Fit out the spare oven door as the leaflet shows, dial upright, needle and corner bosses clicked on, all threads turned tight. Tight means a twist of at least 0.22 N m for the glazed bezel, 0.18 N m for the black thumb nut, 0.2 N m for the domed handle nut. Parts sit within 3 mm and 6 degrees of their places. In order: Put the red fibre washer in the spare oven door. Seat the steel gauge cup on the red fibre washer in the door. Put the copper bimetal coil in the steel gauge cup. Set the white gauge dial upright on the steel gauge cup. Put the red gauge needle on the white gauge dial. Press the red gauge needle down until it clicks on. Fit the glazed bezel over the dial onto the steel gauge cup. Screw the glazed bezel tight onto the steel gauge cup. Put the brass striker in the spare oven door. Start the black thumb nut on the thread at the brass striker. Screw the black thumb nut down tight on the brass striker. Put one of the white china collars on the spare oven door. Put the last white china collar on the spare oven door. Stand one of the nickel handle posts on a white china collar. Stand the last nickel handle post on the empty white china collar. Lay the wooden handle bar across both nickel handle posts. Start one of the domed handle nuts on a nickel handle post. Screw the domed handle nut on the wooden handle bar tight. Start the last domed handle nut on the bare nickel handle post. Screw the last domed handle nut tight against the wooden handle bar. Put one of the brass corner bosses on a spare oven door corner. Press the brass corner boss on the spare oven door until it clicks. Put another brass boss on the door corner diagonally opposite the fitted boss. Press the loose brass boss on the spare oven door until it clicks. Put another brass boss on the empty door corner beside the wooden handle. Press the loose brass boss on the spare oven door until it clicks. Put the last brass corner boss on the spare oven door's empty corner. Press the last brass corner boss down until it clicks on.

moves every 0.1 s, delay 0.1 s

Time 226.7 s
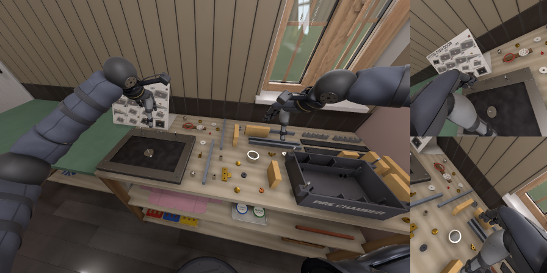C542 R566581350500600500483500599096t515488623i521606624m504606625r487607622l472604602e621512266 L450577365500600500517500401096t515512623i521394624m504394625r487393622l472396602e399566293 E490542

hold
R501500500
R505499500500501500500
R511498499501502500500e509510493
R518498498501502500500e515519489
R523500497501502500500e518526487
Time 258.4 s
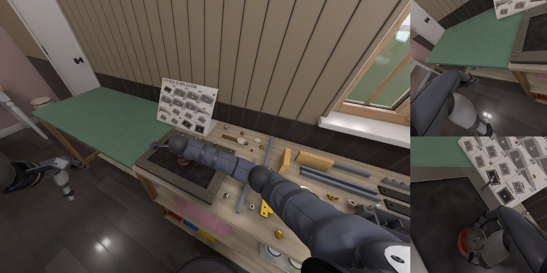C542 R474637363500600500500500600045t515515624i524575625m506575625r490543556l478542551e549604310 L396605310500600500531500405096t515512623i521394624m504394625r487393622l472396602e362556216 E490542

Rt500504500i500498500m500498500
Rt500499500i500501500m500501500
Rt500498500i500502500m500502500
Rt500497500i500503500m500503500
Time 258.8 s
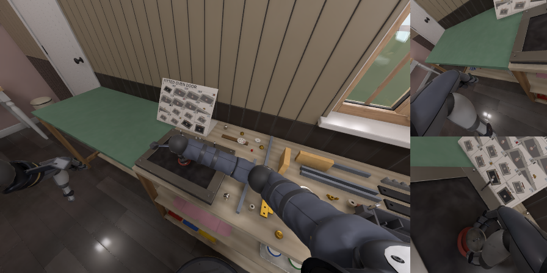C542 R474637363500600500500500600047t515513624i524576626m506576625r490543556l478542551e549604310 L396605310500600500531500405096t515512623i521394624m504394625r487393622l472396602e362556216 E490542

Rt500496500i500505500m500505500r500500501
Rt500494500i500509500m500508500r500498503l500499504
Rt500497500r500498506l500499503
Ri499504500r500500504l501497504
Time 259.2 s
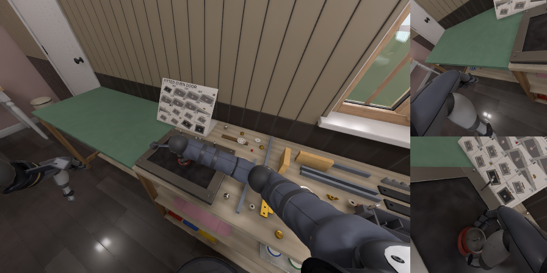C542 R474637363500600500500500600058t515509624i524582626m506582625r490542557l478541552e549604310 L396605310500600500531500405096t515512623i521394624m504394625r487393622l472396602e362556216 E490542

Rr500500503l501498503
R501498500r500500502l501499503
R501490500r500500502
R500481500r500500502l501500502
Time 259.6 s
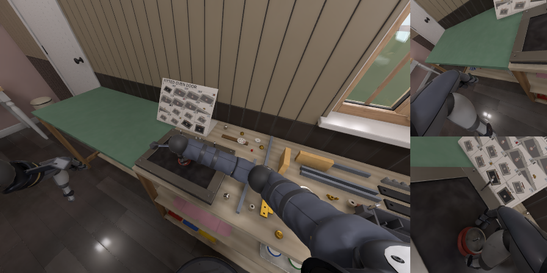C542 R474637363500600500500500600063t515508624i523586626m506586625r490541562l478539557e549604310 L396605310500600500531500405096t515512623i521394624m504394625r487393622l472396602e362556216 E490542

R500472500r500500502
R500466500
R500466500r500500501l500501501
R500469500r500499501e497485509
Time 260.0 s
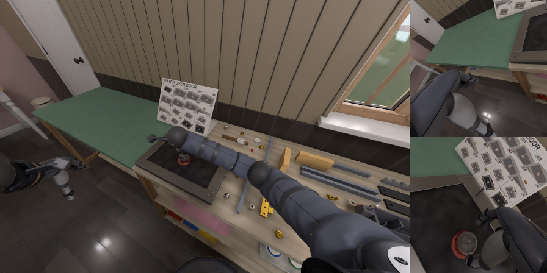C542 R474626363500600500500500600063t515508624i523586626m506586625r490541565l479538559e549600312 L396605310500600500531500405096t515512623i521394624m504394625r487393622l472396602e362556216 E490542

R500476500e498486508
R500483500
R500491500
hold
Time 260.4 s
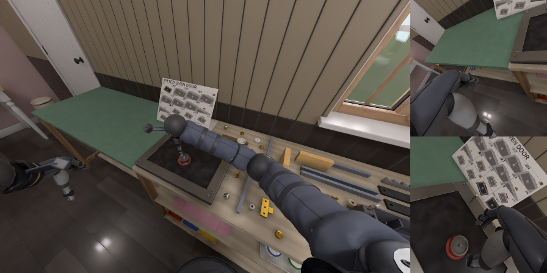C542 R474616363500600500500500600063t515508624i523586626m506586625r490540566l479539560e547595315 L396605310500600500531500405096t515512623i521394624m504394625r487393622l472396602e362556216 E490542

hold
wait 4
R500501499
hold
R500500500
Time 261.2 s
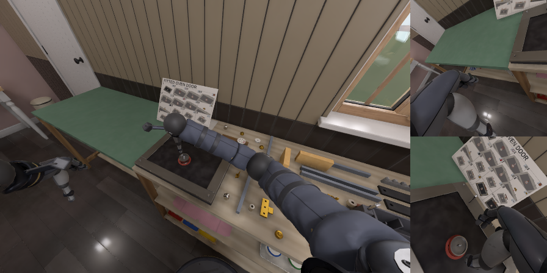C542 R474615362500600500500500600063t515508624i523586626m506586625r490540566l479539560e547595315 L396605310500600500531500405096t515512623i521394624m504394625r487393622l472396602e362556216 E490542

hold
B500500499
B500500493
B500500482
B500500469
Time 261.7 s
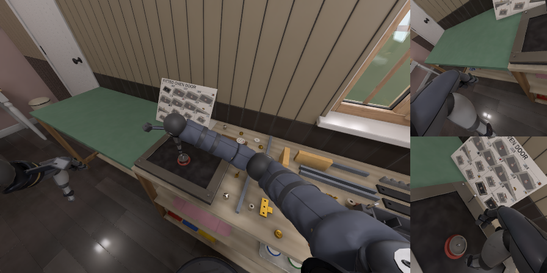C542 R474615363500600500500500600063t515508624i523586626m506586625r490540566l479539560e547595315 L396605310500600500531500405096t515512623i521394624m504394625r487393622l472396602e362556216 E490542

R502500501 L502500501 B500500457
B500500447
R502500500 B500500439
L501499501 B500500432
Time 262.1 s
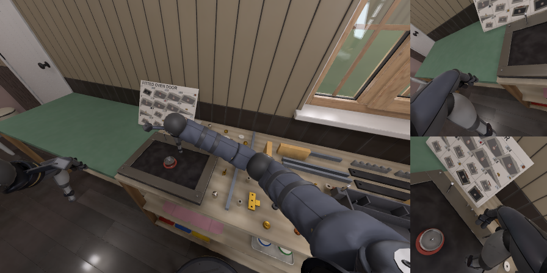C542 R474615363500600500500500600063t515508624i523586626m506586625r490540566l479539560e547595315 L396605310500600500531500405096t515512623i521394624m504394625r487393622l472396602e362557217 E490542

B500500427
R501500500 B500500423
B500500422
R501500500 B500500422
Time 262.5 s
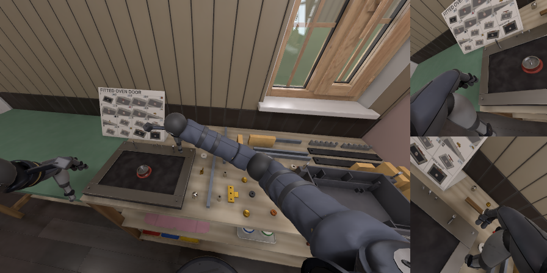C542 R475615363500600500500500600063t515508624i523586626m506586625r490540566l479539560e545595317 L396605310500600500531500405096t515512623i521394624m504394625r487393622l472396602e362557213 E490542

B500500424
B499500428
B499500435
B500500443
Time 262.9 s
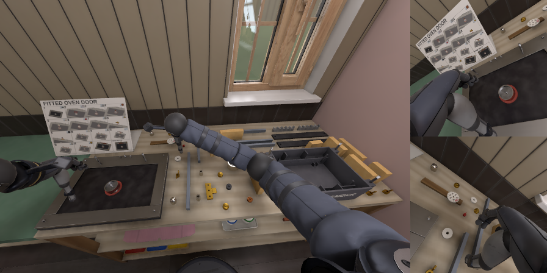C542 R475615363500600500500500600063t515508624i523586626m506586625r490540566l479539560e545595316 L396605310500600500531500405096t515512623i521394624m504394625r487393622l472396602e362557213 E490542

R499499499 B500500452
B500500462
L499500499 B500500474
R499500499 B500500486
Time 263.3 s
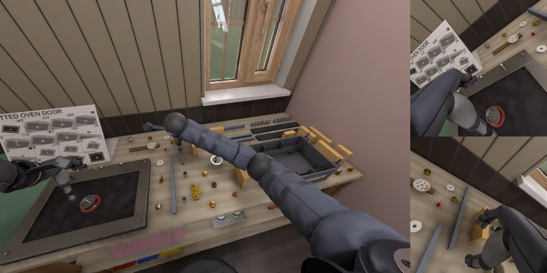C542 R474615362500600500500500600063t515508624i523586626m506586625r490540566l479539560e546595316 L396605310500600500531500405096t515512623i521394624m504394625r487393622l472396602e362557215 E490542

R498500499 L499500498
hold
hold
hold
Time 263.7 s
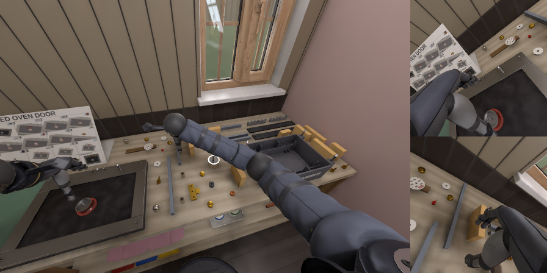C542 R474615362500600500500500600063t515508624i523586626m506586625r490540566l479539560e547595315 L396605310500600500531500405096t515512623i521394624m504394625r487393622l472396602e362556217 E490542

hold
E508500
E531500
E557500
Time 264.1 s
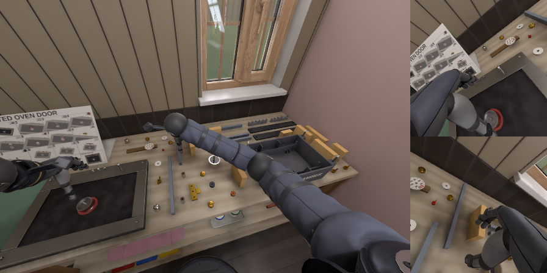C542 R475615363500600500500500600063t515508624i523586626m506586625r490540566l479539560e548595315 L396605311500600500531500405096t515512623i521394624m504394625r487393622l472396602e362556217 E490542

E572500
E563500
hold
hold
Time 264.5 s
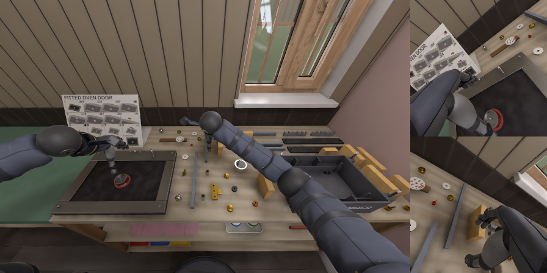C542 R512615365500600500528500596063t515508624i523586626m506586625r490540566l479539560e570595299 L423605336500600500503500400096t515512623i521394624m504394625r487393622l472396602e364556256 E506542

hold
hold
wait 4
Li498500500m500512501r500507501l500501501
Li496500500m500543488r500533498l502518507
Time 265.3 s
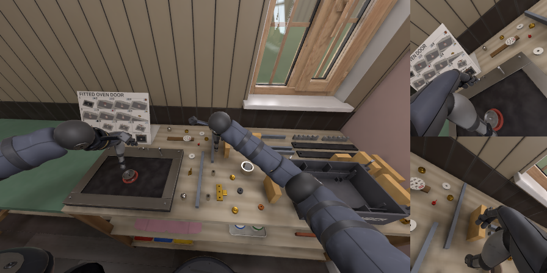C542 R518615364500600500531500595063t515508624i523586626m506586625r490540566l479539560e572595296 L427605339500600500500500400096t515512623i521394624m504394625r487393622l472396602e365556261 E508542

Li495500500m501558464r501561474l505549500
Lm502543455r502554453l507562474
Li498500500m502519466r499529452l504542454
Lm501504486r500507473l502515462
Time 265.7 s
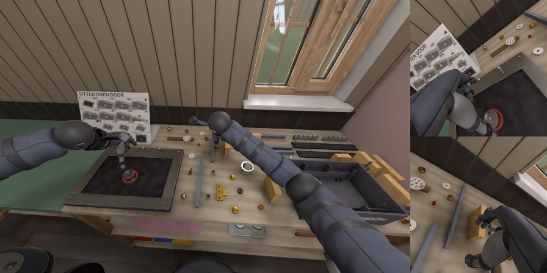C542 R518615364500600500531500595063t515508624i523586626m506586625r490540566l479539560e572595296 L427605339500600500500500400073t515512623i516396624m505452592r489454597l477447601e365556261 E508542

Lm500502493r501501489l500499482
Lm500500495r501500496l500500494
Re503496502 Lm500500497l501500496
Re509487505 Lr501500498l501500498
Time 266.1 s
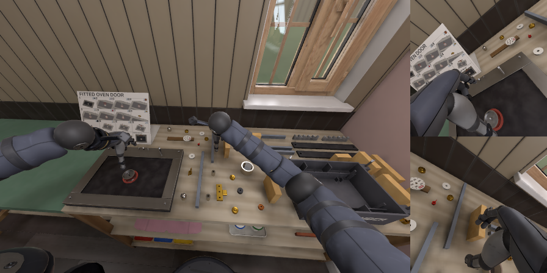C542 R518615364500600500531500595063t515508624i523586626m506586625r490540566l479539560e572595296 L427605339500600500500500400072t515512623i515394624m506457575r490460568l478461562e365556261 E508542

Re513480507 Ll501500499
Re513477507 Lr500500499
Re510480506
hold
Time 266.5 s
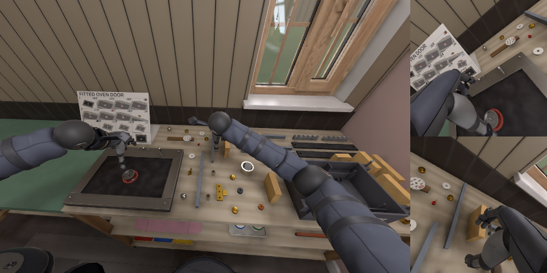C542 R518615364500600500531500595063t515508624i523586626m506586625r490540566l479539560e577588299 L427605339500600500500500400072t515512623i515394624m506456575r490460566l479461560e365556261 E508542

hold
hold
R509499493500498500500 L512501500500501500500t500495501i500505501
R518497484500497500500 L525503501500502499500t500488501i500511501
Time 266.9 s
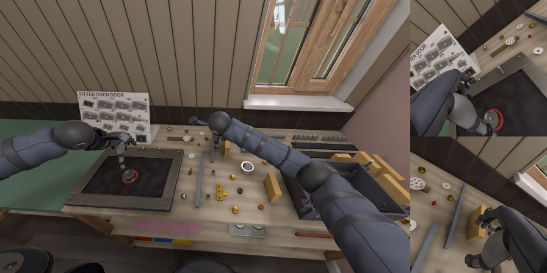C542 R518615364500600500532500595063t515508624i523586626m506586625r490540566l479539560e578585299 L427605339500600500500500400072t515512623i515394624m506456575r490460566l479461560e365556261 E508542

R529496477500495500500e537502486 L539505501499503499500t500488501i500512501
R536496472500492500500e545501480 L548506501500503499500t500489499i500514494
R541496469500491500500e550501473 L554507501500504499500t500490493i500513487
R542495468499490500500e550499469 L555508500500504498500t500487485i500513484
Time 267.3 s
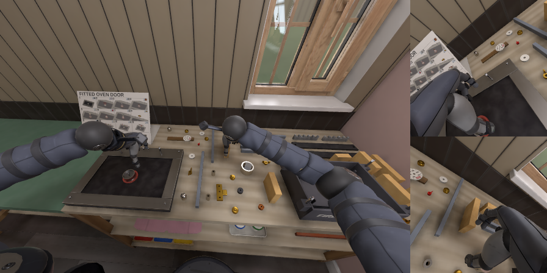C542 R529613355500600501524499597063t515508624i523586626m506586625r490540566l479539560e592586293 L442607339501600500496500400051t515499624i515410624m506456575r490460566l479461560e370568273 E508542

R543495469499489500500 L554508499500505498500t501489484i501510488
R545494471499488500500 L554508498500506498500t501489489i501510495
R546494474499487500500 L554507496500506498500t500493497i500501500
R547495476500487500500 L554508494500506497500t501486496i502511496m500500497r500499498l500500498
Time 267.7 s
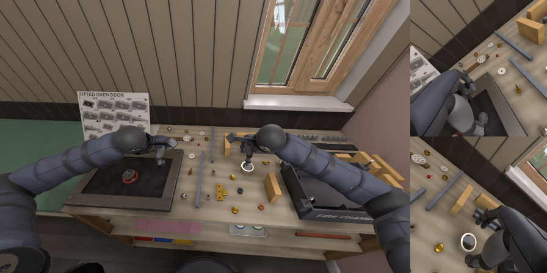C542 R547611341500600500508500600063t515508624i523586626m506586625r490540566l479539560e613585278 L465610339504600500488500401027t516484608i516426608m506456575r490460566l479461560e385583291 E508542

R549495479500487500500 L554508493499506497500t500497499i500503500m500500499r500499500l500500499e541518528
R550494482499487501500 L553508491499506498500t500500499m500500501r500500501e542515526
R550494485499487501500 L553508489500506498500t500503501m500500502l500500501e543514522
R551495488500487500500 L552508488500506497500m500500501
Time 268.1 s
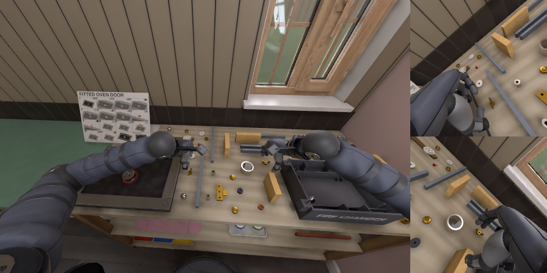C542 R568609332500600500488500599063t515508624i523586626m506586625r490540566l479539560e630578256 L489613336508600498480500402017t517476606i517431608m506456573r490460566l479461559e403591304 E508542

R552495491500488500500 L551508486499506497500t500499500
R553495493500489500500 L550509483499506497500
R553495496500489500500 L550510481500506497500
R552495497500489500500 L550511480500506497500e542511505
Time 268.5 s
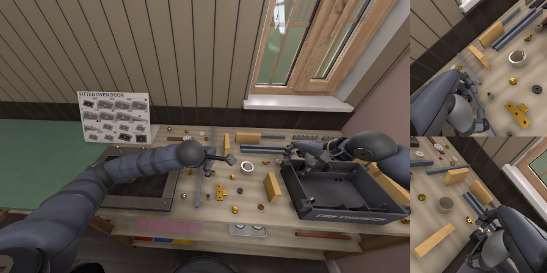C542 R590607328500600500471500596063t515508624i523586626m506586625r490540566l479539560e638568236 L511617329511599496471499404018t517476606i517430608m506456574r490460566l479461560e422597310 E508542

R548495498500491500500 L549512479499506497500e540509503
R542496499500493500500 L547513478499506498500e540509500
R533497500500494500500 L546515476499506498500e539511496
R524498500500496499500 L546517476499505497500e538511494
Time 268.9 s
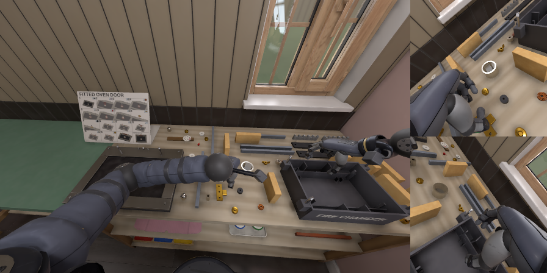C542 R610605327499600500458500591063t515508624i523586626m506586625r490540566l479539560e639563228 L532622320514599494462500407018t517476606i517430608m506456574r490460566l479461560e440602311 E508542

R512499500 L544520476499504497500e535511491
L541524477500504498500e532511489
L534528480500504498500
L525531485500503498500
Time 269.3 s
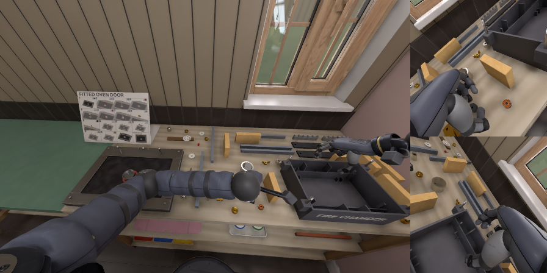C542 R617604327500600500455500589063t515508624i523586626m506586625r490540566l479539560e639563228 L549630310516598492457499410018t517476606i517430608m506456574r490460566l479461560e456606307 E508542

L514529491499502499500
L505523497
L500512500500501499500
L499504500
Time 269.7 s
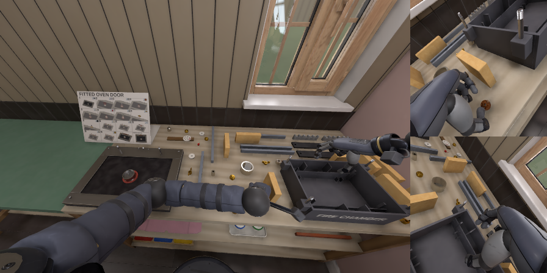C542 R617604327500600500455500589063t515508624i523586626m506586625r490540566l479539560e639563228 L559643305517598490453499412018t517476606i517430608m506456574r490460566l479461560e460611302 E508542

hold
hold
L500507499
L500515499
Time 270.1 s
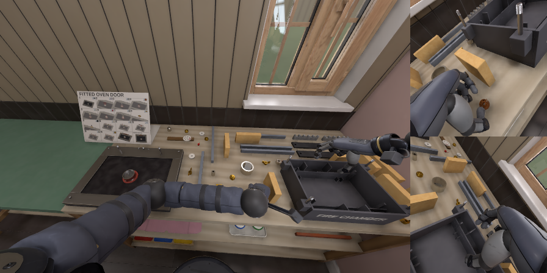C542 R617604327500600500455500589063t515508624i523586626m506586625r490540566l479539560e639563228 L559644305518598490452500412018t517476606i517430608m506456574r490460566l479461560e459611302 E508542

L499518500e498503497
L499515500
L499509500
hold
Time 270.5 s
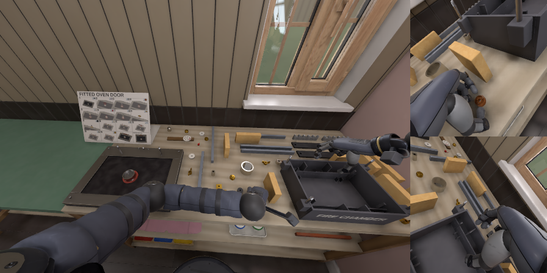C542 R617604327500600500455500589063t515508624i523586626m506586625r490540566l479539560e639563228 L559651305518598490452500412018t517476606i517430608m506456574r490460566l479461560e458613301 E508542

L500500500
hold
Lt501496500i501505500
L500500500t501495500
Li501505500
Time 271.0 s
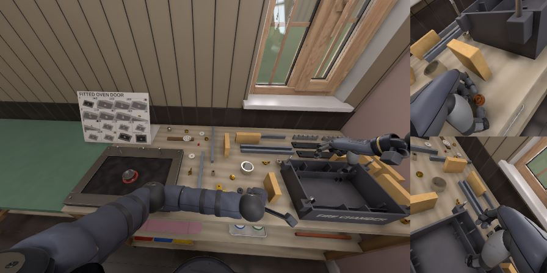C542 R617604327500600500455500589063t515508624i523586626m506586625r490540566l479539560e639563228 L559651305518598490452500412015t517474606i517433608m506456574r490460566l479461560e458613300 E508542

Li500505500
Li500503500
Lt499501499i500502498m500500499r500500499l500500499
Lt500499499i501502498m500500497r500500497l501500497
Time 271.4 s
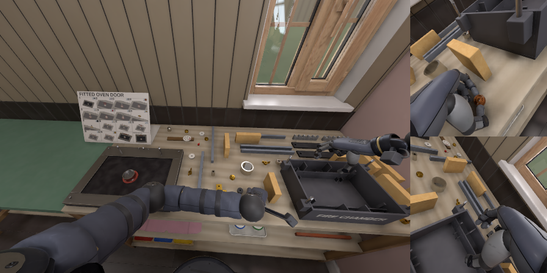C542 R617604327500600500455500589063t515508624i523586626m506586625r490540566l479539560e639563228 L559651305518598490452500412010t517472607i518436609m506457574r490460566l478461560e458613300 E508542

Lt500497499i501504498
L499499500m500500497r500500497l501499497
L497489501t500497499i500504499m500500497r500500497l501500497
L492479504m500500497r500500497l500500498
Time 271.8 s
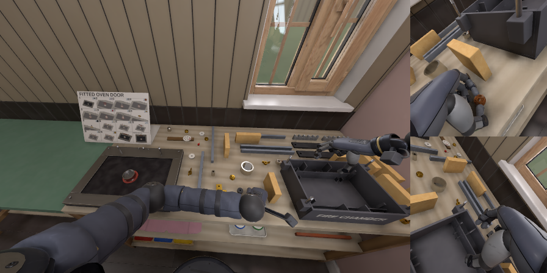C542 R617604327500600500455500589063t515508624i523586626m506586625r490540566l479539560e639563228 L558651305518598490452500412009t517471606i518437608m506456571r490460563l479461556e458613300 E508542

L478478511i501505499m500500497r500500497l500499498
L464481519m500500497e466490513
L455485523t501497499i501505498m500500497r500499498l500499498e456488512
L452488524m500500497r500499498e452488508
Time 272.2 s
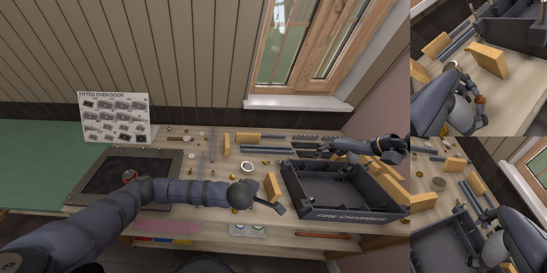C542 R617605327500600500455500589063t515508624i523586626m506586625r490540566l479539560e639563228 L550643309518598491453500412009t517470606i518437609m506456567r490460560l479460554e450610304 E508542

L451491523t500497498i500506497m500499498l500499498e449488503
L451493522i501506497m500499498r500499498e449487499
L450494522e449485496
L449494521e449483493
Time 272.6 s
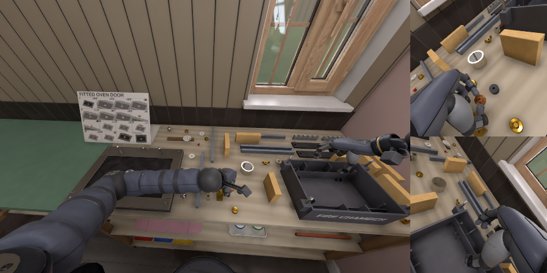C542 R617605327500600500455500589063t515508624i523586626m506586625r490540566l479539560e639563228 L526639321518598491453500412009t518470607i518437608m506455564r490459557l478459552e428605306 E508542

L449494520m500500499r499499499e450481490
R500499500 L449495518e452479486
L449494516
L448494515
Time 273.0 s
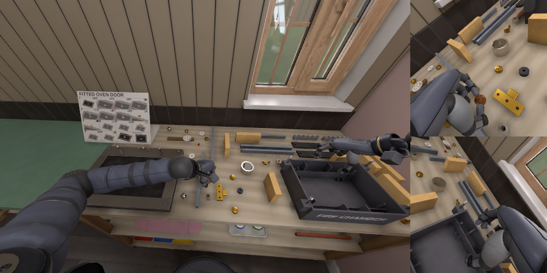C542 R617604327500600500455500589063t515508624i523586626m506586625r490540566l479539560e639563228 L504636329518598491452500412009t518470607i518437608m506455563r490458556l478459551e406597302 E508542

L447495514
L447495512
L447494510
L447494508
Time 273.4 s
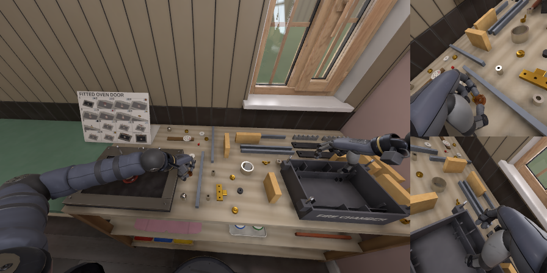C542 R617604327500600500455500589063t515508624i523586626m506586625r490540566l479539560e639563228 L485634334518598491452500412009t518470607i518437608m506455563r490458556l478459551e387587292 E508542

L446494506
L445494505
L445495504
L446495503
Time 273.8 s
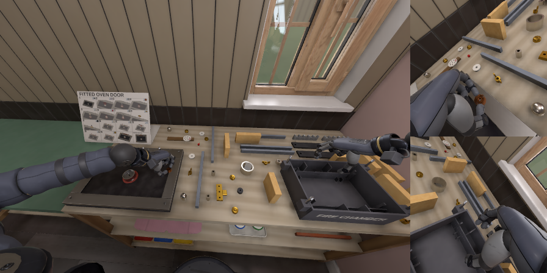C542 R617604327500600500455500589063t515508624i523586626m506586625r490540566l479539560e639563228 L459631338518598491452500412009t518470607i518437608m506455563r490458556l478459551e373574278 E508542

L446495501
L446496500
L446497499
L446499499
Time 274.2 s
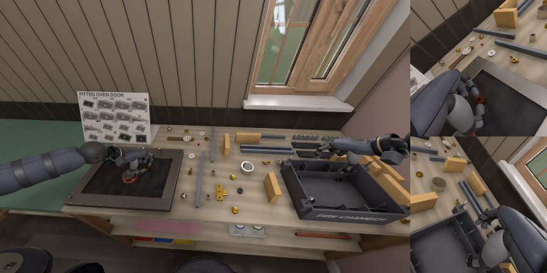C542 R617604327500600500455500589063t515508624i523586626m506586625r490540566l479539560e639563228 L435629339518598491453500412009t518470607i518437608m506455563r490458556l478459551e366561264 E508542

L450503499
L458508498
L473514498
L487517499
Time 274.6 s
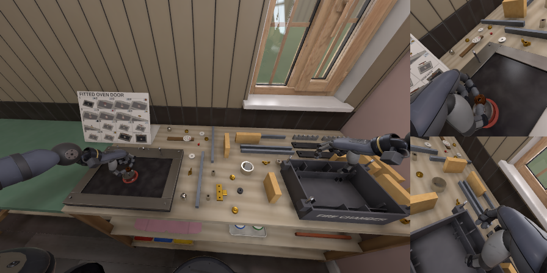C542 R617604327500600500455500589063t515508624i523586626m506586625r490540566l479539560e639563228 L415631338518598491453500412009t518470607i518437608m506455563r490458556l478459551e364554256 E508542

L496512500
hold
hold
hold
hold
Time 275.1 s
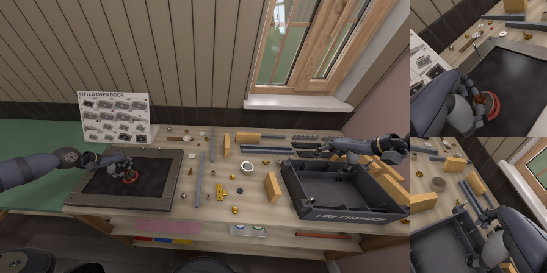C542 R617604327500600500455500589063t515508624i523586626m506586625r490540566l479539560e639563228 L413635338518598490453500412009t518470607i518437608m506455563r490458556l478459551e364554256 E508542

hold
hold
L501499500
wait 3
L499501501
L499501503
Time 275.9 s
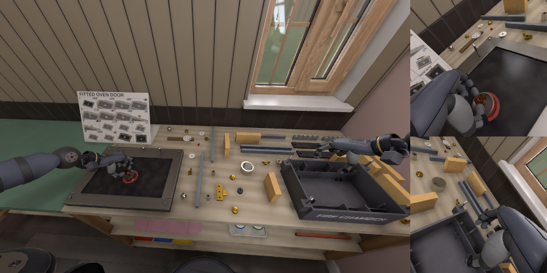C542 R617604327500600500455500589063t515508624i523586626m506586625r490540566l479539560e639563228 L414635338518598491453500412009t518470607i518437608m506455563r490458556l478459551e364554256 E508542

L499502503
L499504501
L500506500
L500506500
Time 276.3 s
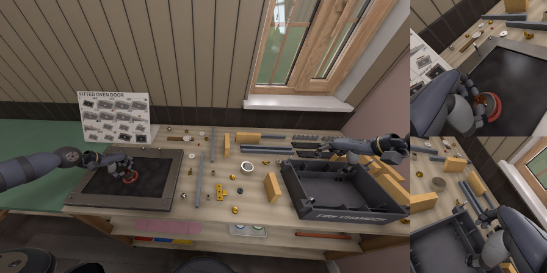C542 R617604327500600500455500589063t515508624i523586626m506586625r490540566l479539560e639563228 L413636339518598490452500412009t518470607i518437608m506455563r490458556l478459551e364555257 E508542

L500505500
L500505500
L500504500
hold
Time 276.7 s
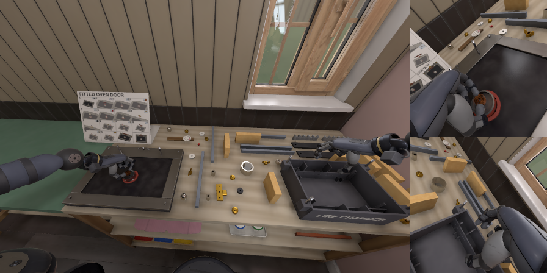C542 R617604327500600500455500589063t515508624i523586626m506586625r490540566l479539560e639563228 L413638339518598491452500412009t518470606i518437608m506455563r490458556l478459551e365556258 E508542

L500502499
hold
hold
L500498499
L500493499
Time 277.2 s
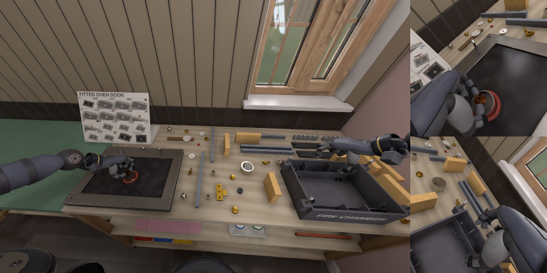C542 R617604327500600500455500589063t515508624i523586626m506586625r490540566l479539560e639563228 L413639339518598491453500412009t518470606i518437608m506455563r490458556l478459551e365556258 E508542

L500492500502500505500
L500495499505500510500
L500498499505500509500
hold
